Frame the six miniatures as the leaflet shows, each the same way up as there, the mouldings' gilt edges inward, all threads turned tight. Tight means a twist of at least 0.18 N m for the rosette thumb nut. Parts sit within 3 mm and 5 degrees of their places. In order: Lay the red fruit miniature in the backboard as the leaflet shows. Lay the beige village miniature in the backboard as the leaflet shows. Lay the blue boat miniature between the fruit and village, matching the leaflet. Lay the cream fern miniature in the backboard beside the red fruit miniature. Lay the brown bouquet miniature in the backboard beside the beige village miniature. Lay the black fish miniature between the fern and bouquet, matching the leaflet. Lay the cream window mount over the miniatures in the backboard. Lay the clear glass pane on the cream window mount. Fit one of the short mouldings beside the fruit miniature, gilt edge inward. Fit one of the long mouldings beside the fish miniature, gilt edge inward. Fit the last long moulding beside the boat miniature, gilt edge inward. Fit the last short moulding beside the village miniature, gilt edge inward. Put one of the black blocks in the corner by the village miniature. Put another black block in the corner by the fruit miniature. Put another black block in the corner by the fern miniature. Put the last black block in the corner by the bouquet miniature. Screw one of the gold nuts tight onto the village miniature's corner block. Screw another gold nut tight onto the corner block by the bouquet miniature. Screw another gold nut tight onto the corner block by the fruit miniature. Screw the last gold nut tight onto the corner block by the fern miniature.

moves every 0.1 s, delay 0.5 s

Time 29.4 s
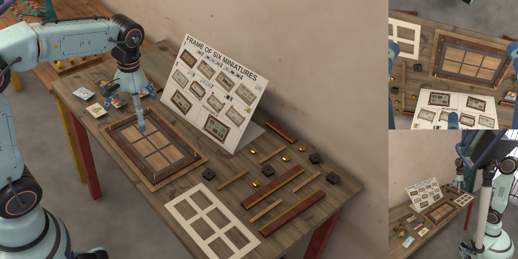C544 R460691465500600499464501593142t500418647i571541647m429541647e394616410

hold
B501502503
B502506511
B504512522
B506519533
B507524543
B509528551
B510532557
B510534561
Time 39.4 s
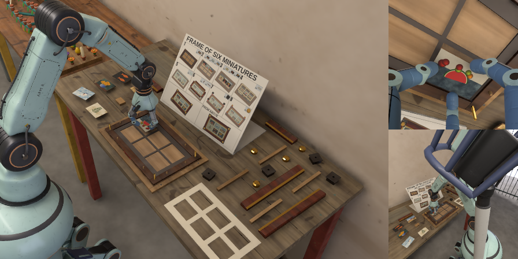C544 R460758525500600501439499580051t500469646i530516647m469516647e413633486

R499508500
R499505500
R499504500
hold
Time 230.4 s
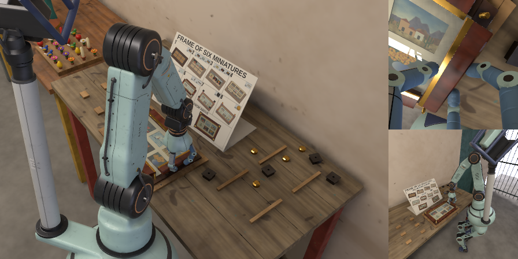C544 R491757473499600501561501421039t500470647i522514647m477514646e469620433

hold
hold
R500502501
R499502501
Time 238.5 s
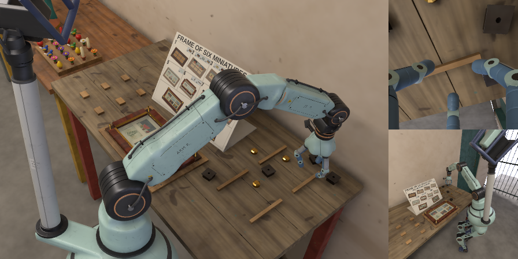C544 R607752463499600500598501479056t500464647i531518647m469518647e527656441

hold
R500499501
hold
hold
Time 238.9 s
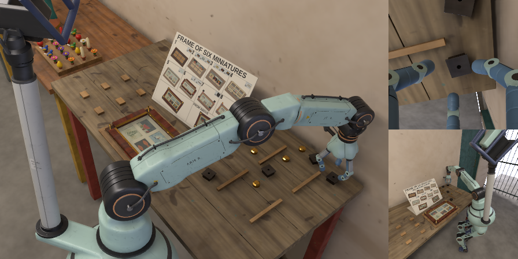C544 R622754462499600500599501489056t500464647i531518647m469518647e540677439

R501509500500498500500
R503517500501497500500
R503517500
R502512500500499499500
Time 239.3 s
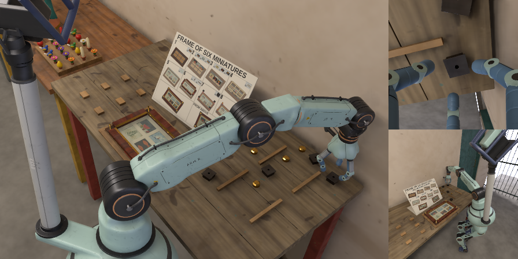C544 R623754462500600500599500489056t500464647i531518647m469518647e541679438

R500507500
R500505500500499500500
R500503500
R500502500
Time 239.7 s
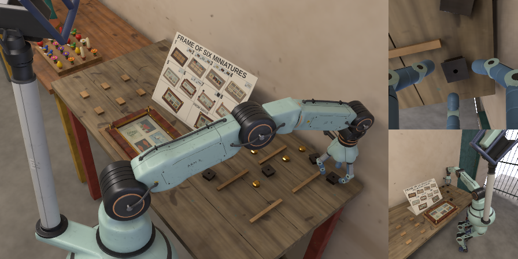C544 R624759462499600500600501491056t500464647i531518647m469518647e541681438

hold
hold
hold
Rt500505500i495497500m504497500
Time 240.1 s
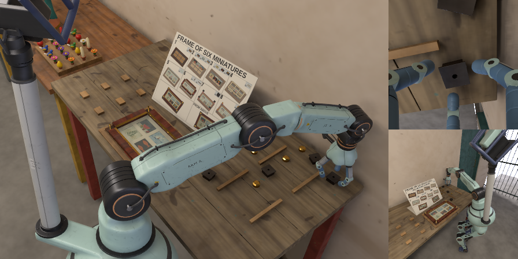C544 R624762462500600500600500493056t500464647i531518647m469518647e542683439

hold
Rt500505500m504498500
Rt500505500i495497500m504498500
Rt500505500i495497500m504498500
Rt500505500i495497500m504498500
Rt500499500i499500500m504498500
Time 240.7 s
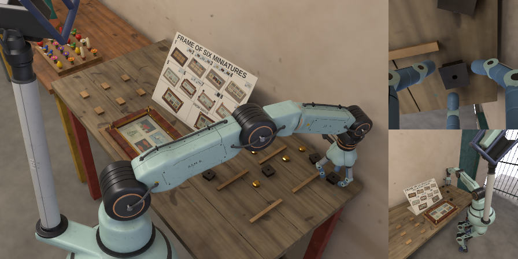C544 R624762462500600500600500493052t500466647i529517647m471517647e542683439

Rt500501499i497498499m502499499
Rt500505498i493496497m505497498
Rt500507498i492495497m506496497
hold
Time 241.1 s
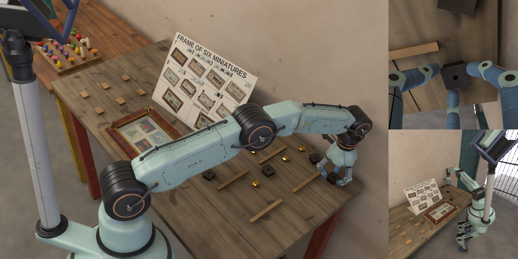C544 R624762462500600500600500493040t500472647i524514647m475514647e542683439

Ri494496498m505497498
Rt500503499i493496497m506497498
Rt500504499i492496497m507496498
Rt500505498i491495496m508495497
R500496500
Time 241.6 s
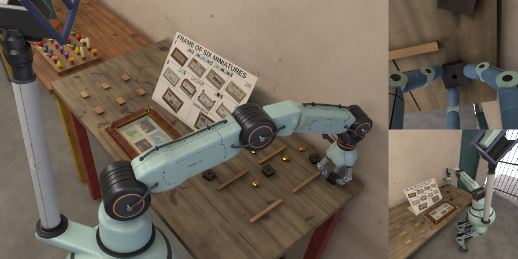C544 R624762462500600500600500493032t500477645i521512646m478512645e542683439

R500487500
R494478502500503500500t500504499i493496497m507496497
R481473504500508500500t500503499i494497498m505498498
R466476507500513500500
R454485509500518500500m505497498
R447492510500521501500t500505498i494496497m506496497
R445494510500521501500t500506498i493495496m507496497
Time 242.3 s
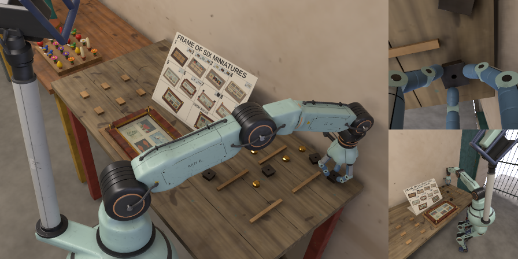C544 R624758462500600500600500492032t500476645i520512646m479512646e542682439

R444495510499522501500i492495496m508495497
R445495510499522501500
R445495511500522501500
R446495511500521501500
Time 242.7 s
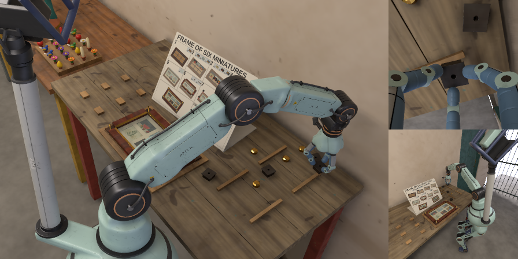C544 R608750466501600501596499471031t500476646i519512646m479512645e531661441

R446495510500521501500
R446495510500521501500
R446495511500521501500
R446495511500522501500
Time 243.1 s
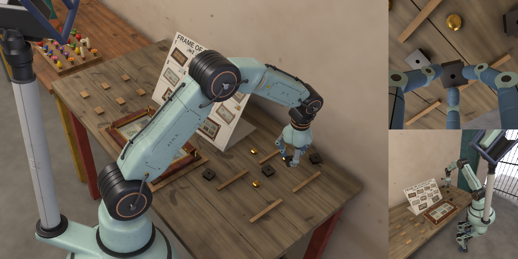C544 R584748471501600500581499441031t500475646i519512645m480512645e515644443

R446495510500522502500
R447495510500521502500
R446495511500521501500
R446495511500521501500
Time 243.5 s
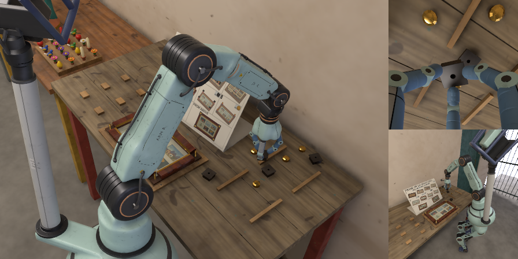C544 R560746476501600500558499418031t500475646i519512645m480512645e499633443

R446495511500522501500
R448495510500521501500
R455495509500518501500
R466497507500513501500
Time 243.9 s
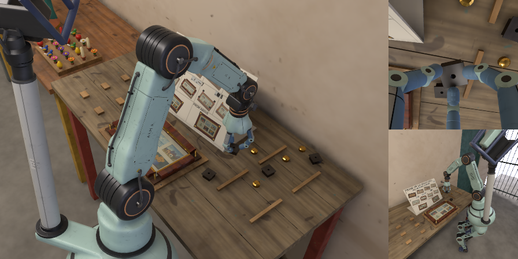C544 R536744482501600500529500404031t500475646i519512645m480512645e485626441

R480498504500508501500
R493499502t500505498i494496497m506497497
R499500501500501501500i496497498m505497498
Rt500504498m504497498
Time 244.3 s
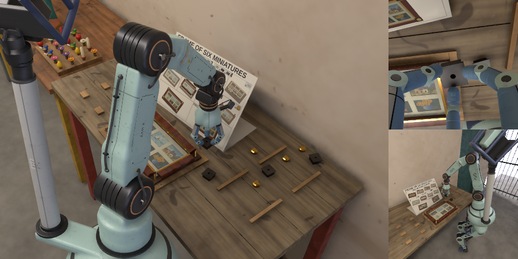C544 R513742487501600500498500400031t500475646i519512645m480512645e474621436

hold
R500504500
R501512498
R502518498500499500500
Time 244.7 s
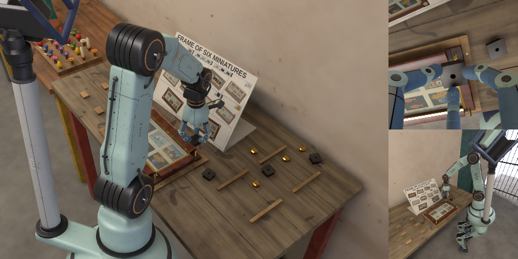C544 R506741488501600500487500401031t500475646i519512645m480512645e470620434

R503520498
R502517498
R500512498
R500506500
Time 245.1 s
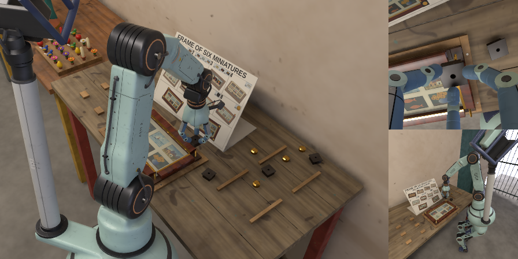C544 R506742488501600500487500401031t500475646i519512645m480512645e471620435

R500502500
hold
hold
R501506500
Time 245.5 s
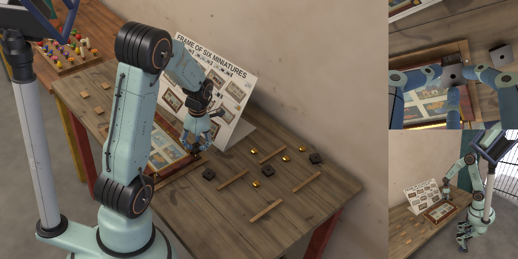C544 R507750487500600500488500401031t500475646i519512645m480512645e474623439

R501511500500499500500
R501513500500498500500
R500512500500498499500
R500508499
hold
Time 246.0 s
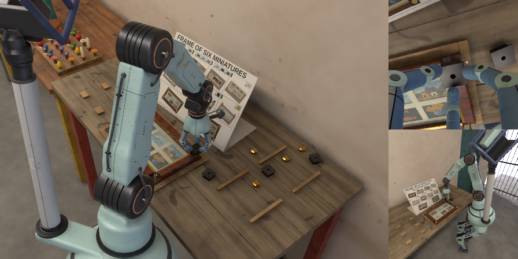C544 R507751487501600500488500401031t500475646i519512645m480512645e474623440

hold
R500500500
Rt500504499
Rt500501499i500499499m502500499
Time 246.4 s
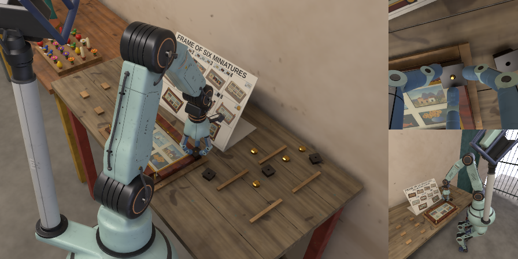C544 R507756487501600500490500400031t500475645i518512645m479512645e476625444

Rt500496501i506502501m496503501
Rt500492501i510505501m492505501
Ri510505502
hold
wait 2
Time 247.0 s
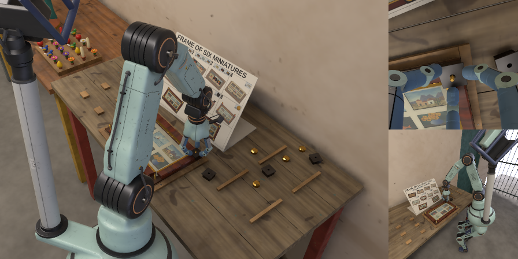C544 R507757487501600500491500400031t500475646i518512645m479511645e477625444

hold
hold
R503487500500497500500t500497500i502501500m497502500
R508476500500491501500
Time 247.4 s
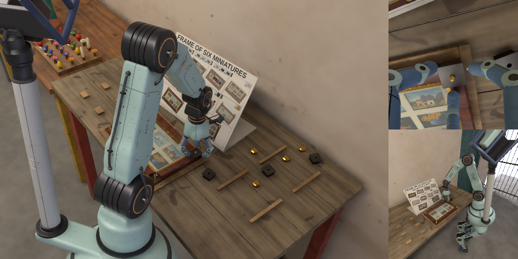C544 R507757487501600500491500400049t500467646i528516647m472516646e477625444

R521478500500476501500i502501500
R536486500500460501500
R544494500500451501500
R546499501500448501500
R546501500500448500500
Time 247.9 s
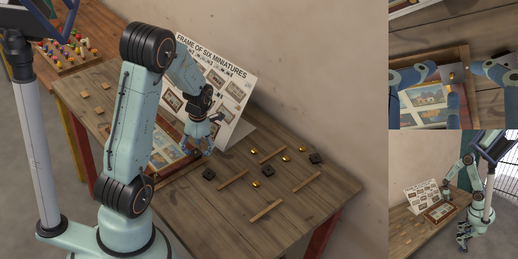C544 R508753487501600500494500400053t500465647i530517647m470517646e476624442

R546500500500449500500
R545500500500449500500
R545501501500448500500
R545501501499448499500
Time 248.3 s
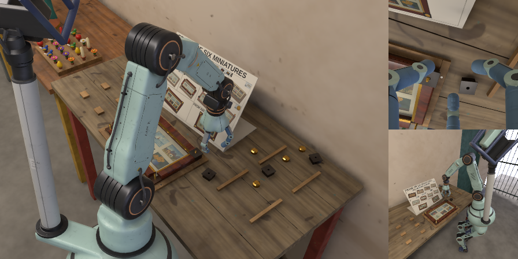C544 R524748487499600500552501415056t500464647i531518647m469518646e479625441

R545500500499449499500
R545500500499448499500
R546501500499448499500
R545501500499448499500
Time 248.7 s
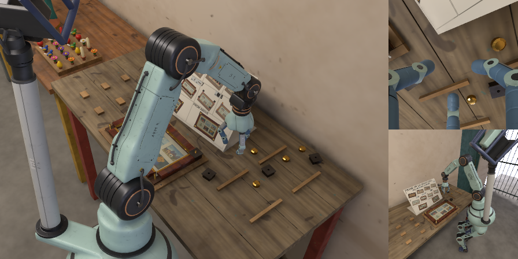C544 R544748486498600499597502476056t500464647i531518647m469518646e490630445

R545500500500449498500
R545500500500449498500
R544500500500449498500
R545500500500447498500
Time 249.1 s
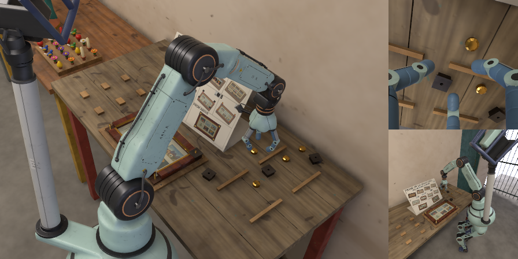C544 R564748486500600496586502552056t500464647i531518647m469518646e501637449

R545500500500448497500
R545501500500449497500
R545502500501449498500
R542508500501452498500
